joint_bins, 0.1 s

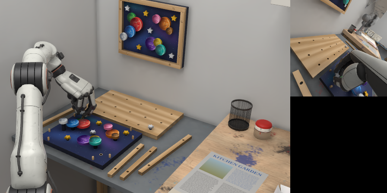R joints -41 36 70 -69 106 86, 626 310 56, 6 1 -100, 33 -95 0, 12, tips 21 50 176, 34 84 178, 9 83 177, -14 61 79, -31 59 72. Torso joints 340. Base. Camera -470 -688 886, 75 47 -46, 55 -84 3

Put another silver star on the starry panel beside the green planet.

128 128 128 128 128 128 0 127 127 128 128 128 128 128 128 128 128 128 128 128 128 128 128 128 128 128
